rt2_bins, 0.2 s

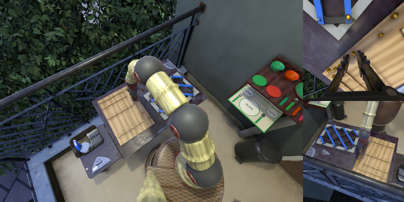R 521 389 687, 0 0 -100, -100 0 0, 26. Base. Camera 39 203 1682, 42 4 -90, 10 -99 0

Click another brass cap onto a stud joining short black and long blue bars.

0 128 128 123 128 128 128 205 128 128 128
